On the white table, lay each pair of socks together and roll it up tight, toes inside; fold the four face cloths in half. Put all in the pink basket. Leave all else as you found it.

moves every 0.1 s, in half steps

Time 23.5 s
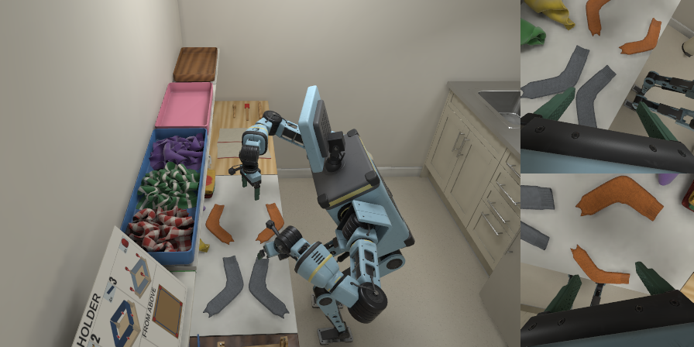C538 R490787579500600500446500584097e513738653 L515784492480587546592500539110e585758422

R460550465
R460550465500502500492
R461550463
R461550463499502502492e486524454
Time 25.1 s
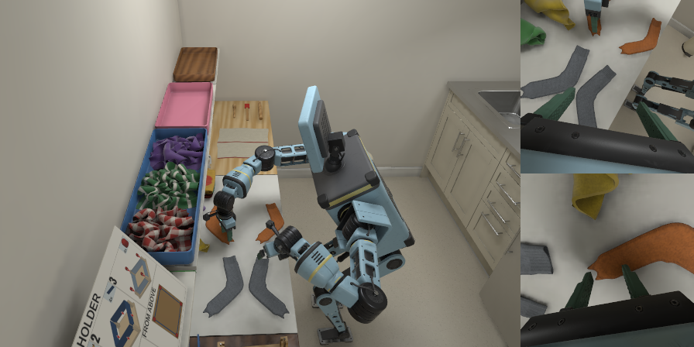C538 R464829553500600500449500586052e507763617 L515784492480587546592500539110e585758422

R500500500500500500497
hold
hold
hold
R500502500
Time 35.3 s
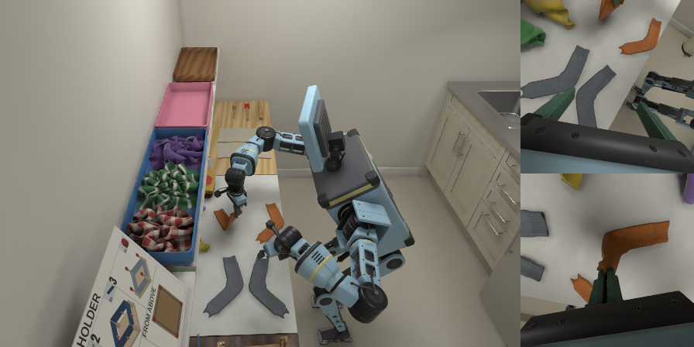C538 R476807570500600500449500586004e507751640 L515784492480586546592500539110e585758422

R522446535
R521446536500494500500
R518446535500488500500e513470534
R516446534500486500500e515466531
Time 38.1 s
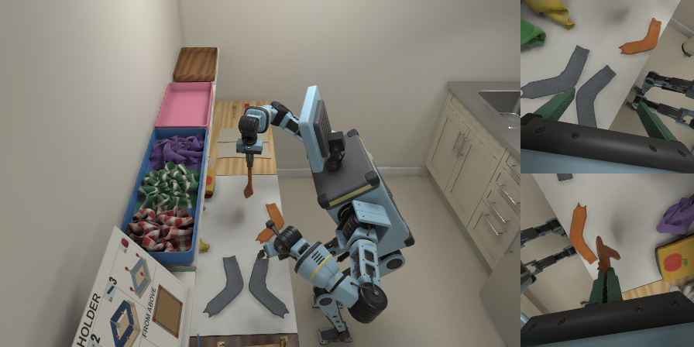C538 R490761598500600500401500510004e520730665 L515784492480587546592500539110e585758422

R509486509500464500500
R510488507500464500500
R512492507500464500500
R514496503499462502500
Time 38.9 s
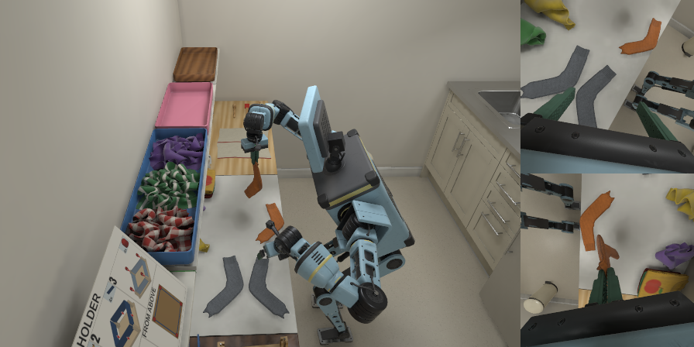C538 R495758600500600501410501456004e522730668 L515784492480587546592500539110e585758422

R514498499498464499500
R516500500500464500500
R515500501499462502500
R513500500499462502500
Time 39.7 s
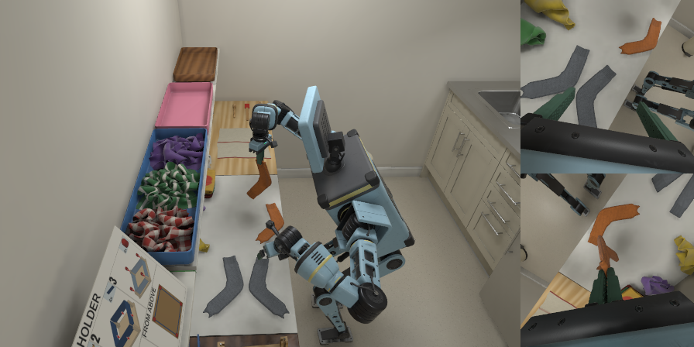C538 R502758601500600501446500416004e523731670 L515784492480587546592500539110e585758422

R512500499500472500500e507490504
R509500500500480500500e503498504
hold
hold
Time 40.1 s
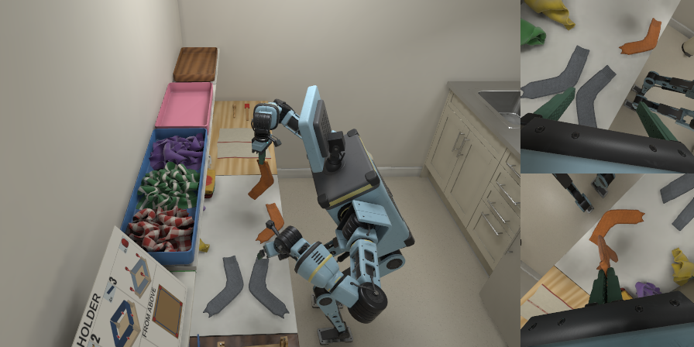C538 R503758601500600501457501410004e524730671 L515784492480587546592500539110e585758422

R500500500500498500500
hold
hold
hold
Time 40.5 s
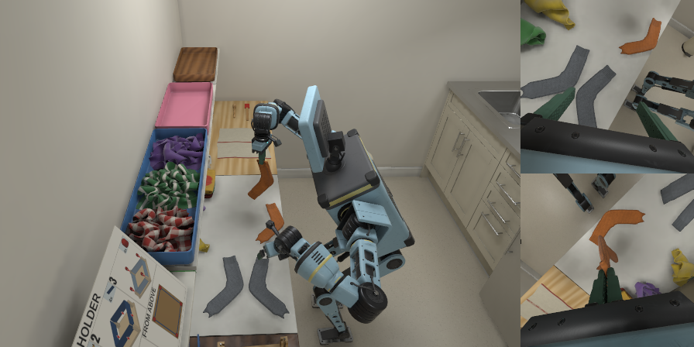C538 R503758601500600501458500409004e524730671 L515784492480587546592500539110e585758422

hold
hold
hold
hold
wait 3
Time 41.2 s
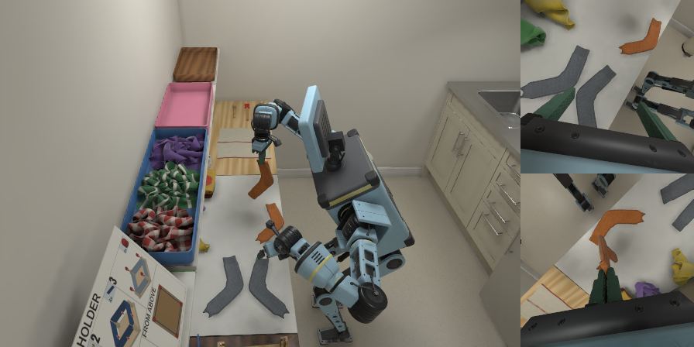C538 R503758601500600501458501409004e524730671 L515784492480587546592500539110e585758422

hold
R507504504500502500500
R515508510500504500500
R524512515500506500500
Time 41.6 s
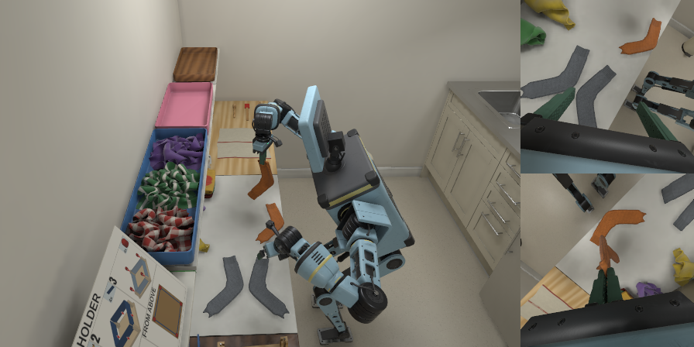C538 R505759602500600501456501410004e524730672 L515784492480587546592500539110e585758422

R528516520498508499500
R530518521498508499500
R531518519501508498500
R531518519501508498500
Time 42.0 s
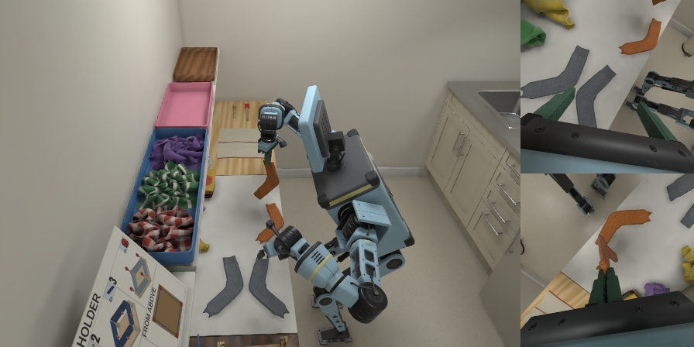C538 R510762605500600500452500412004e527732678 L515784492480587546592500539110e585758422

R531518519500508500500
R530516521500508500500
R530516521500508500500e523502526
R531518519500508500500
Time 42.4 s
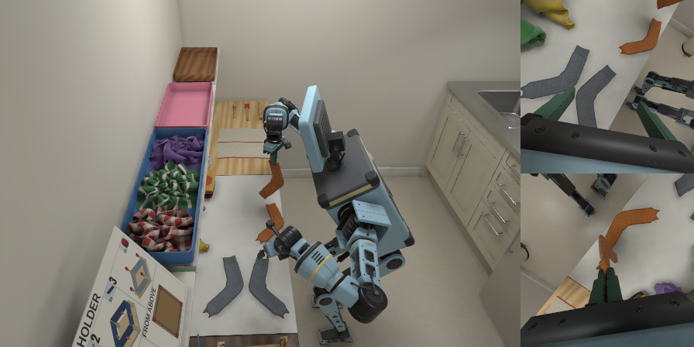C538 R518767610500600500446500416004e531734684 L515784492480587546592500539110e585758422

R533518520501508498500
R531518519499508497500
R528518520500508500500
R524522515500508500500
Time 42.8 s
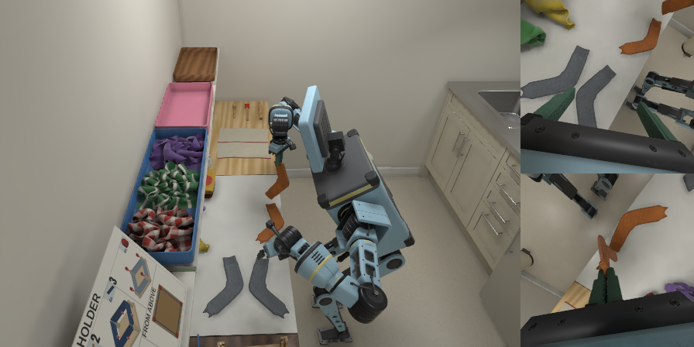C538 R524771615500600500441500420004e535736689 L515784492480587546592500539110e585758422

R519524510500506500500
R512528504500504500500
R505528496
R497526485
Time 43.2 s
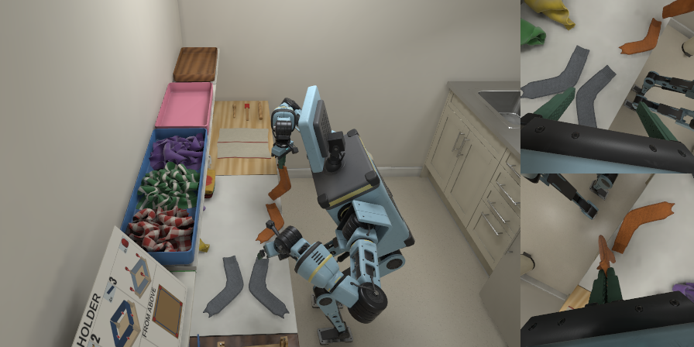C538 R527777616500600500438500422004e536739691 L515784492480587546592500539110e585758422

R490524476
R488520471e478496477
R487518468e477492472
R488518467
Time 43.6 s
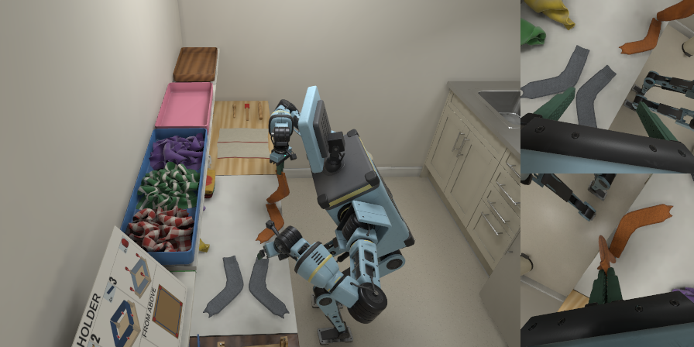C538 R525781610500600500438500421004e532738686 L515784492480587546592500539110e585758422

R488520467
R487522468
R487522468
R487522468
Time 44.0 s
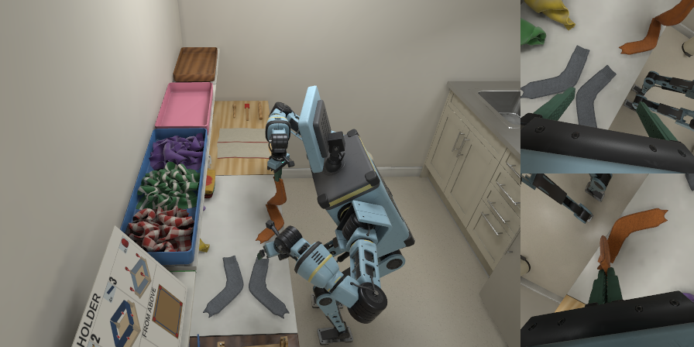C538 R522786602500600500438500421004e526739680 L515784492480587546592500539110e585758422

R488522471501500498500
R488524471
R488526471504498497500
R490526472505498496500
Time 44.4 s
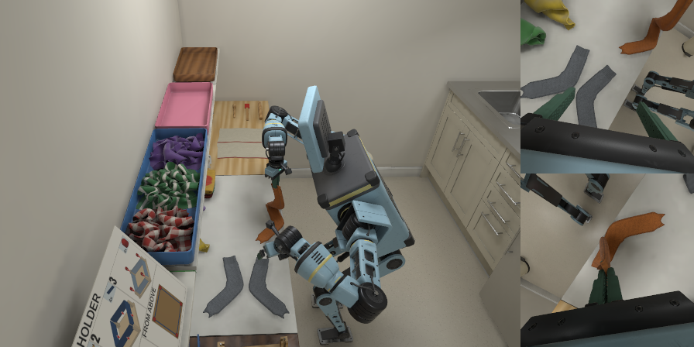C538 R520791596502600502439502421004e520741673 L515784492480587546592500539110e585758422

R490526472505498496500
R489526474505498496500e480502465
R491524475505498496500
R493518478504498497500
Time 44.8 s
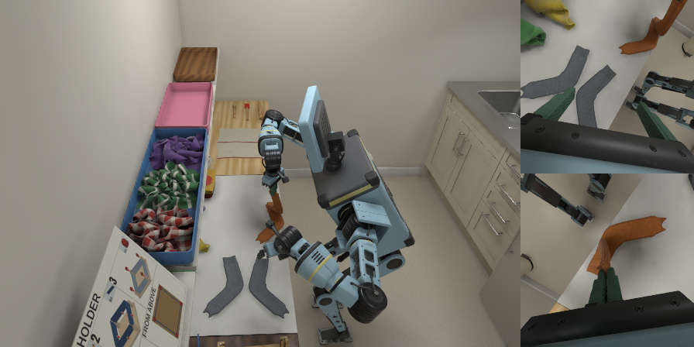C538 R518797590505600505440507420004e516742665 L515784492480587546592500539110e585758422

R494514486503498499500
hold
hold
R500500500
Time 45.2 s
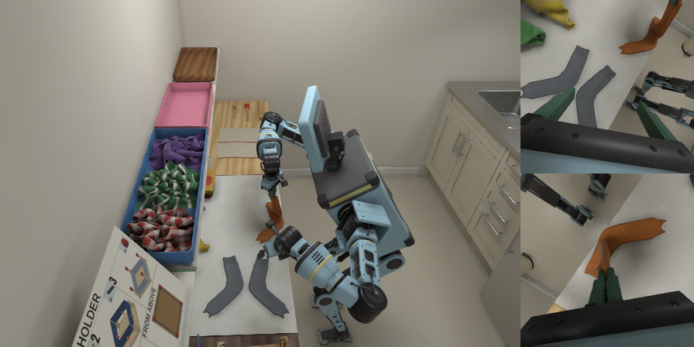C538 R517799588505600507441508420004e514743662 L515784492480587546592500539110e585758422

hold
hold
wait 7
R497504494503498499500
R492510489505496496500
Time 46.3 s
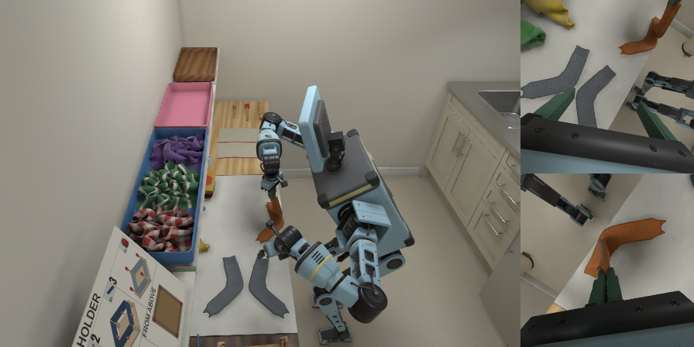C538 R516799587506600508442510419004e514743662 L515784492480587546592500539110e585758422

R487518482507494495500
R485522478507494495500
R485524476507494495500
R485522476507492495500
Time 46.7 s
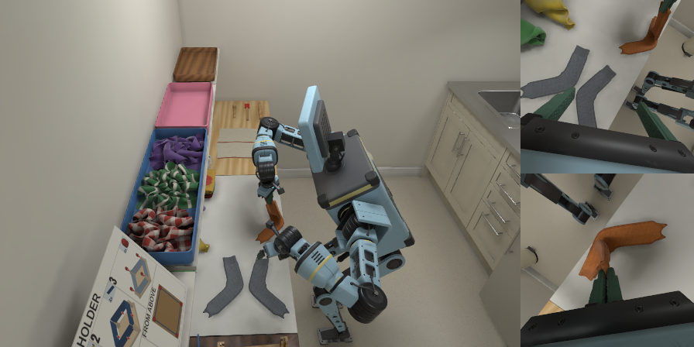C538 R513804583509599514446517417004e511746654 L515784492480587546592500539110e585758422

R485522476509492496500
R485524476509494496500
R487526477510494494500
R490526476510494494500
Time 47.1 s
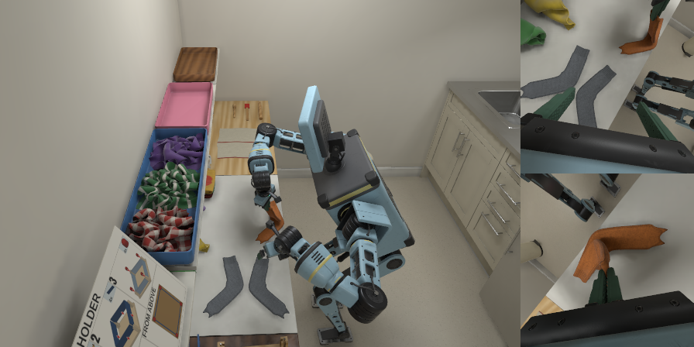C538 R510809578513597522451525416004e508749644 L515784492480587546592500539110e585758422

R493526476510494494500
R492526477510494494500
R492526477510496494500
R493528476512496495500e496510448
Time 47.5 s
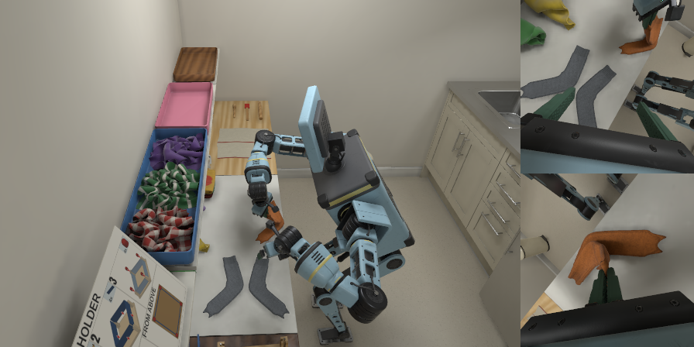C538 R509815572516594530455534417004e506753634 L515784492480587546592500539110e585758422

R494528477512496495500
R495526479510496494500
R497528480510498494500
R497530480510500494500
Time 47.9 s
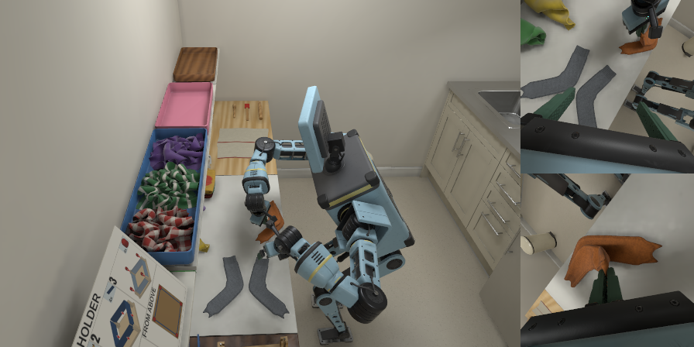C538 R508821568520590538459543420004e506756624 L515784492480587546592500539110e585758422

R497530480510500494500
R497530480510500494500
R500524484509500496500
R499516488505500498500
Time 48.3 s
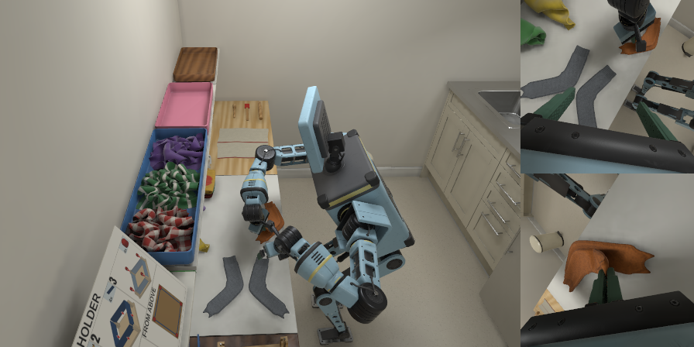C538 R507827564523587544460550423004e507761615 L515784492480587546592500539110e585758422

R500508496
hold
R500500500
hold
R500500500501500498500
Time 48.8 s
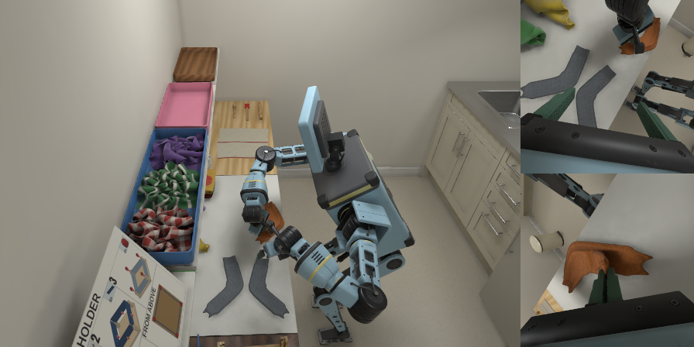C538 R507827564523587544460550423004e507762614 L515784492480587546592500539110e585758422

R501502498504502497500e503492490
R501504494505504498500e505490482
R501504489506506497500e506494476
R502506488507508495500e507498470
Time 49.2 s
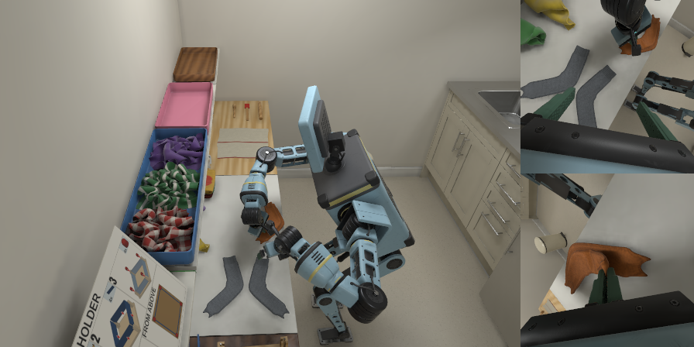C538 R508828562526585546459553426004e508761610 L515784492480587546592500539110e585758422

R502506492506506497500
R501504494504504497500
hold
hold
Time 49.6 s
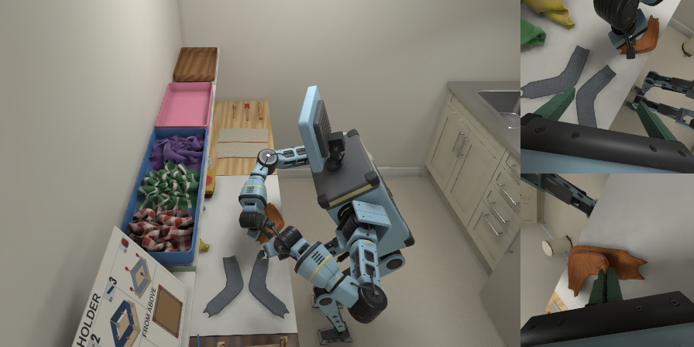C538 R508829561529583548458556429004e509762607 L515784492480587546592500539110e585758422

R500500500
hold
R500500500501500498510
R500496500500500500508
R499492497500502500519
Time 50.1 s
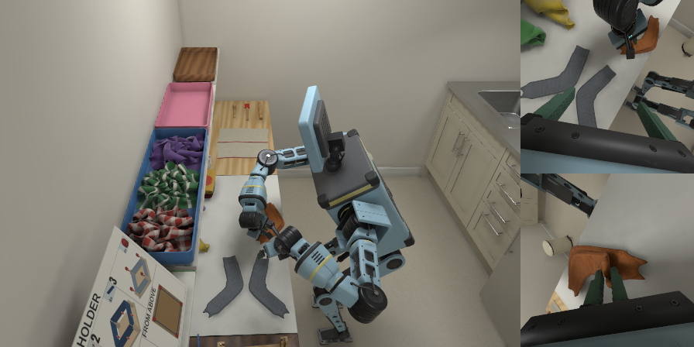C538 R508829561529583548458556429012e509762607 L515784492480587546592500539110e585758422

R497484494
R494480490500502500522
R494476490495504504500
R494476490492506507503
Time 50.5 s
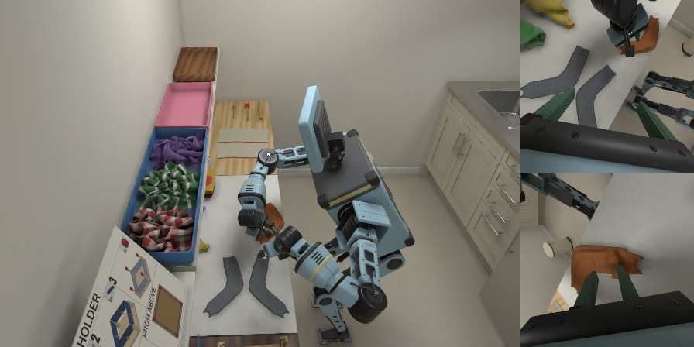C538 R507825559530583547456556430034e509760607 L515784492480587546592500539110e585758422

R493476492489508508500
R495476493489510508503
R496478495489510508500
R494480494489510508500
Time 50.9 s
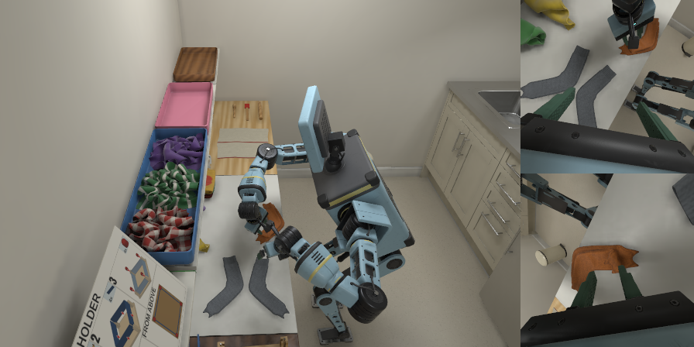C538 R506819558527589537448546428040e508756611 L515784492480587546592500539110e585758422

R496486495493520510500e498480521
R498492495496530512500e499482520
R499496497499534511500e499486520
R501496498499534511503
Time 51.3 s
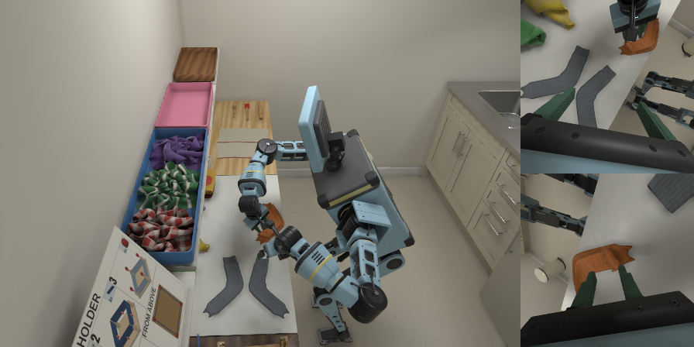C538 R505817557526592529434539436040e508752615 L515784492480586546592500539110e585758422

R500498500499536511500
R499498497498536512500
R499500497498536512500
R499498497496536512500
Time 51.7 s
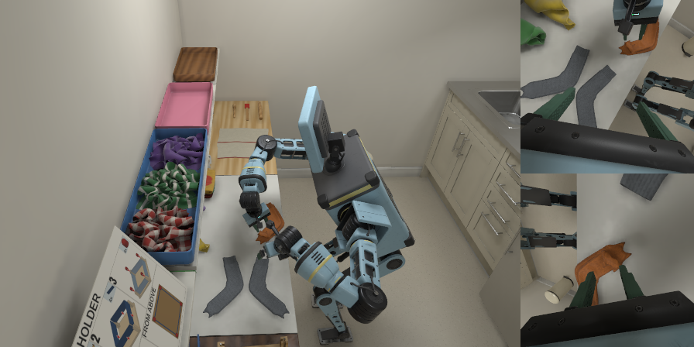C538 R505817556524595520414530459043e507750620 L515784492480587546592500539110e585758422

R501498498497536510500e500486521
R500498500499536511503
R498500499499536511500
R498500499498534512500
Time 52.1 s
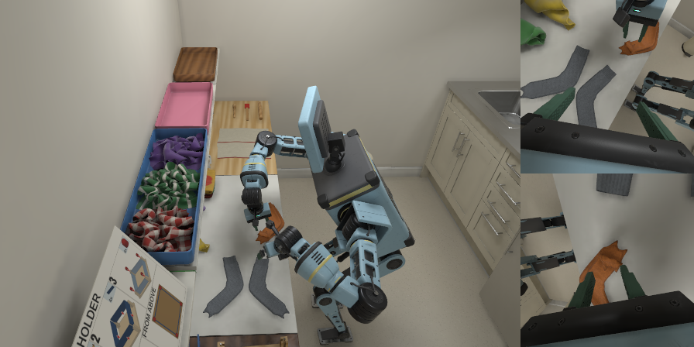C538 R505817556520597512404521483046e507747624 L515784492480586546592500539110e585758422

R498500499498534512500
R498498499499536511500e504478514
R498498499499536511500
R499498497498536512503
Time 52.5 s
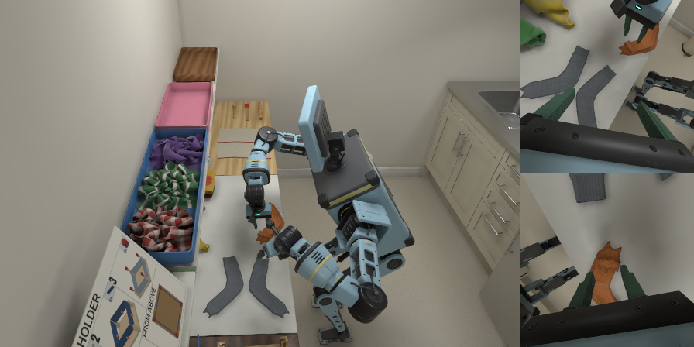C538 R505816556513599505401512509046e508743627 L515784492480586546592500539110e585758422

R498500499498534512500
R497498501497532510500
R497498501499520506500
hold
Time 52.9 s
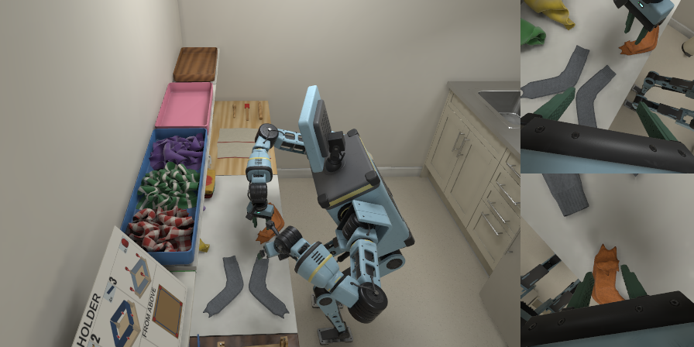C538 R504816556506600501405505530049e509741629 L515784492480587546592500539110e585758422

hold
hold
R500500500498516504500
R498500499498530508503e506480501
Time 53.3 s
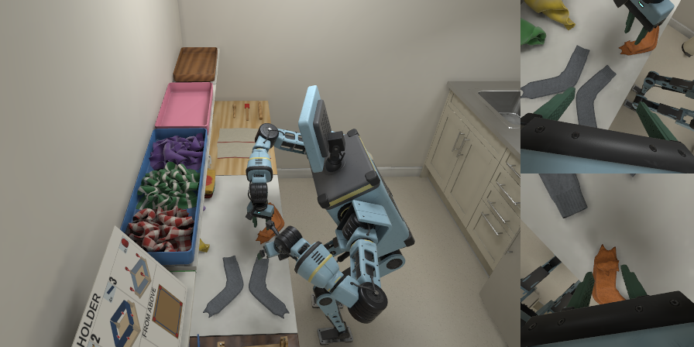C538 R504816556505600501406504535049e509740630 L515784492480587546592500539110e585758422

R498500499500536509500
R500500500500536504500
R500502500499538502500
R499504502500538500500
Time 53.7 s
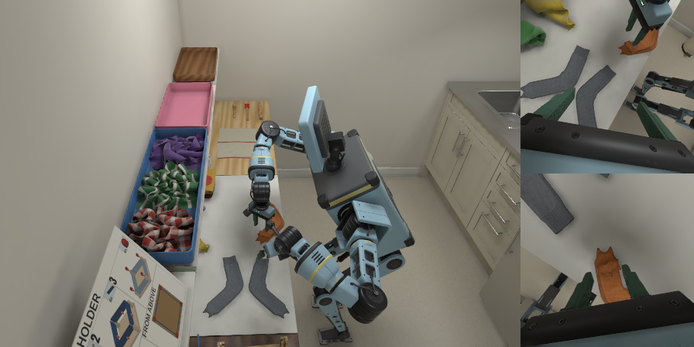C538 R504816556500600499419501559052e510737629 L515784492480587546592500539110e585758422

R500502500501538498500
R501502498501538498500e504488493
R500502500502536501500
R500502500502536501503
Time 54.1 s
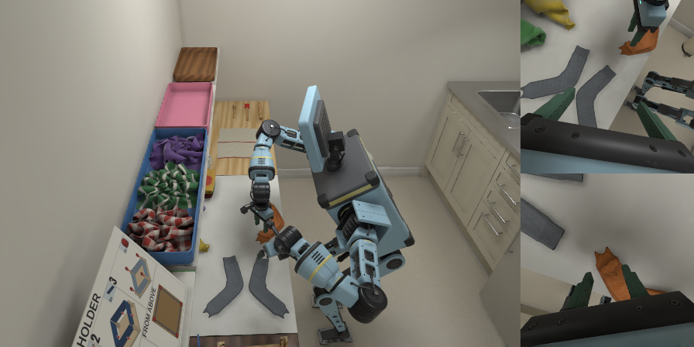C538 R504817556500600500439500580052e510735628 L515784492480587546592500539110e585758422

R500504500500538500500
R500502500500538500500
R500502500501536498500
R501502498501536498500
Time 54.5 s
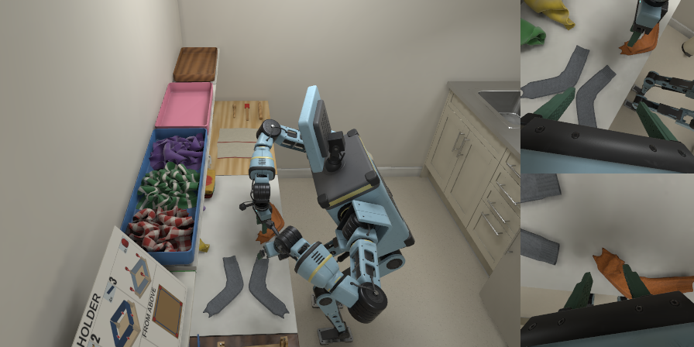C538 R504817556500600500464500593055e511734628 L515784492480587546592500539110e585758422

R500504500500538500500e506488494
R500504500500538500500
R500502500500536500500
R500502500500538500503
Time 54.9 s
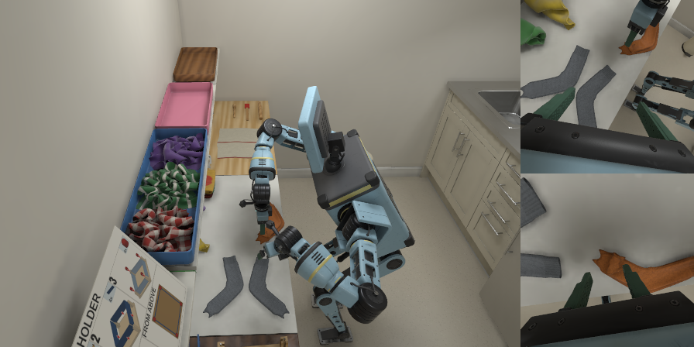C538 R504818555500600499492501600055e512732626 L515784492480587546592500539110e585758422

R500502500500538500500
R500502500500538500500
R500502500501536498500e505488491
R500504500501536498500
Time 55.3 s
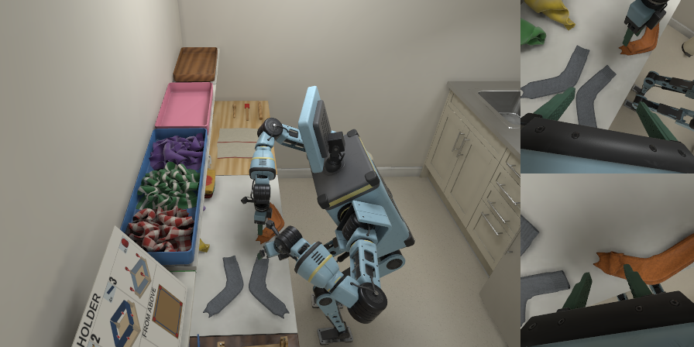C538 R504819556500600499521501598058e512730625 L515784492480587546592500539110e585758422

R500504500502538501500
R500504500500538500503
R500502500500536500500
R500502500501536498500
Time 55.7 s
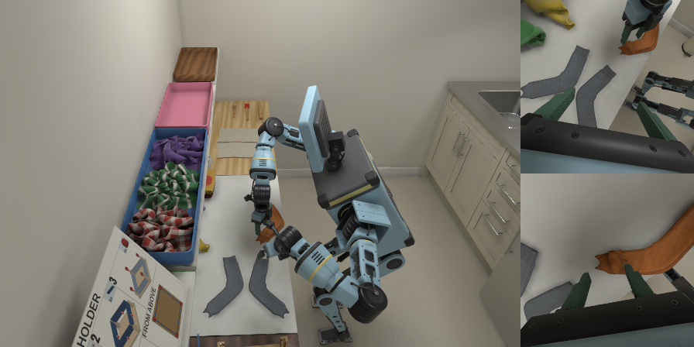C538 R504819556499600499547501588061e513728624 L515784492480587546592500539110e585758422

R501502498501528498500
R500502500500520500500
hold
hold
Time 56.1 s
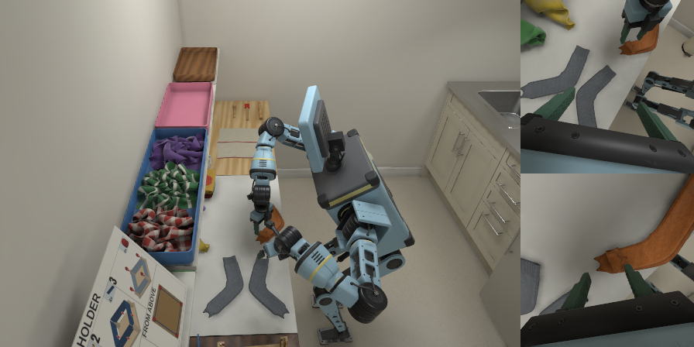C538 R504820556500600499561501579061e514728623 L515784492480587546592500539110e585758422

R500500500500500500500
hold
R500500500500500500497
R502506501503498499500
R504512500504498497500
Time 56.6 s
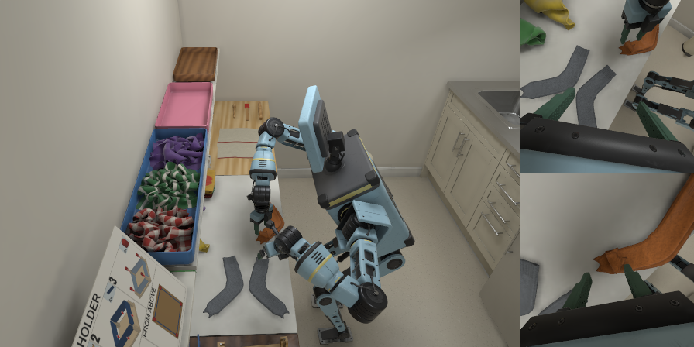C538 R504821556500600501560499580058e514728623 L515784492480587546592500539110e585758422

R506520501505498496500
R505524503506498497496
R507526504506496497500
R508524502507496495500
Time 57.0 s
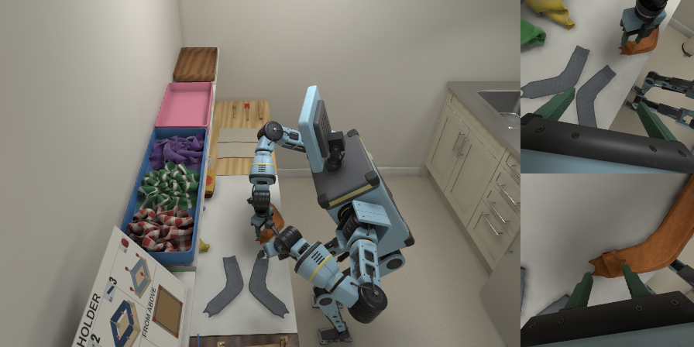C538 R505826556503600505558494581054e512731620 L515784492480587546592500539110e585758422

R506520501
R503514499504498497500
R502506501
hold
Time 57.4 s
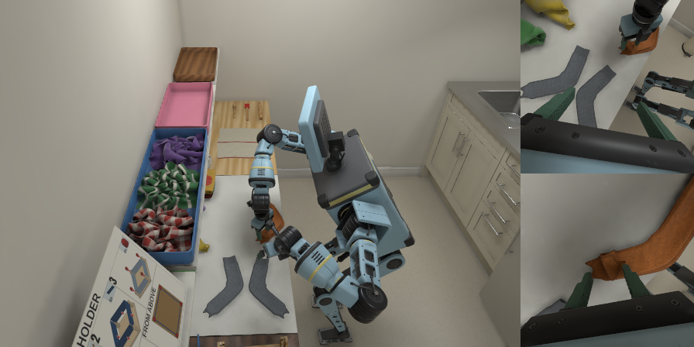C538 R506828556505600508557491581054e512734618 L515784492480587546592500539110e585758422

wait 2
R500502500
R500508500
R500512500
R500512500
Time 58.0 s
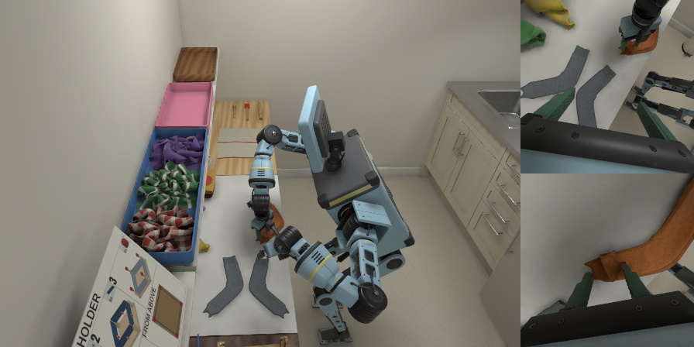C538 R506829556505600508557491581054e511735618 L515784492480587546592500539110e585758422

R500512500
R500512500
R500512500
R500512500
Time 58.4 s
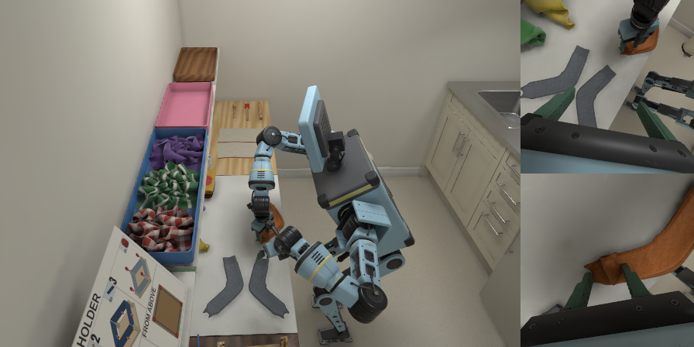C538 R506832556505600508557491582054e511736618 L515784492480587546592500539110e585758422

R500510500
R500510500
R500512500
R500500500
